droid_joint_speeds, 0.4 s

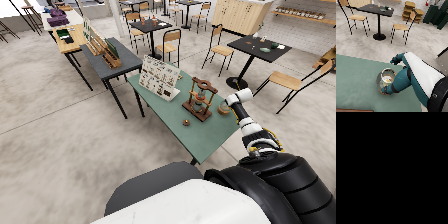R joints 14 46 60 14 -46 86, 463 -692 162, 46 5 -89, 11 -99 0, 82, tips 15 -2 124, 23 94 126, 6 97 126, -10 41 66, -21 39 60. Torso joints 426. Base. Camera 63 -32 781, 57 -21 -79, -34 -94 0

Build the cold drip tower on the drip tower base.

[0.06, -0.08, -0.16, -0.07, 0.11, -0.03, 0.42, 0.002, 0.030, 0.001, 0.000, -0.016, 0.000, 0.000, -0.019, -0.001, 0.000, 0.000, -0.005, 0.000, 0.001, -0.003, 0.000, 0.000, 0.000, 0.000]
